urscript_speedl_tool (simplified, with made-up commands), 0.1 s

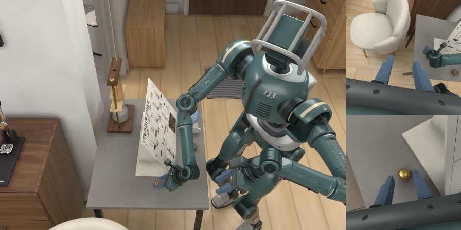R -33 1412 859, -63 74 22, 33 0 94, 37. L 177 1027 617, -64 77 5, 8 0 100, 39. Base. Camera 1450, 1 74 67, 100 -2 0

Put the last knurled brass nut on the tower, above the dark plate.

right: speedl(in_tool([-0.003, -0.007, 0.066, 0.00, 0.00, 0.00]), a=5)
right: rq_move(168)
left: speedl(in_tool([0.000, 0.000, 0.000, 0.00, 0.00, 0.00]), a=5)
left: rq_move(165)
set_base([0.000, 0.000, 0.00])
